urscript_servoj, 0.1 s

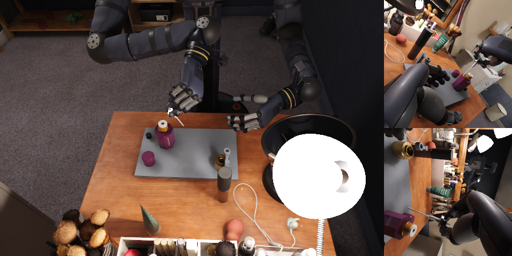R joints 50 22 -71 112 -8 -114 22, 529 -148 182, 22 -76 -62, 96 27 1, 2, tips 15 34 124, 16 57 125, 6 45 63, -10 42 56, -22 42 51. L joints 12 13 -11 86 91 -68 3, 481 30 110, -39 -89 -22, -92 40 0, 68, tips 15 -6 125, 21 -88 125, 4 -88 125, -12 -89 122, -27 -89 109. Torso joints 699. Camera 991 -106 674, -63 1 -78, 8 100 -5
servoj([0.8803, 0.3894, -1.2320, 1.9617, -0.1339, -1.9868, 0.3783]) # right
rq_move(250) # right
set_thumb([0.015, 0.034, 0.124]) # right
set_index([0.016, 0.057, 0.125]) # right
set_middle([0.006, 0.045, 0.063]) # right
set_ring([-0.010, 0.042, 0.056]) # right
set_little([-0.022, 0.042, 0.051]) # right
servoj([0.2061, 0.2254, -0.1850, 1.5067, 1.5917, -1.1858, 0.0456]) # left
rq_move(75) # left
set_thumb([0.015, -0.006, 0.125]) # left
set_index([0.021, -0.088, 0.125]) # left
set_middle([0.004, -0.088, 0.125]) # left
set_ring([-0.012, -0.089, 0.122]) # left
set_little([-0.027, -0.089, 0.109]) # left
set_torso([0.699])

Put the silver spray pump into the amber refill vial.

servoj([0.7934, 0.3681, -1.1822, 1.9965, -0.3427, -2.0100, 0.1674]) # right
rq_move(255) # right
set_thumb([0.016, 0.045, 0.121]) # right
set_index([0.017, 0.046, 0.122]) # right
set_middle([0.006, 0.044, 0.063]) # right
set_ring([-0.010, 0.042, 0.057]) # right
set_little([-0.021, 0.041, 0.052]) # right
servoj([0.2059, 0.2254, -0.1851, 1.5081, 1.5912, -1.1855, 0.0471]) # left
set_thumb([0.015, -0.005, 0.125]) # left
set_index([0.021, -0.089, 0.126]) # left
set_middle([0.004, -0.089, 0.125]) # left
set_little([-0.027, -0.090, 0.109]) # left
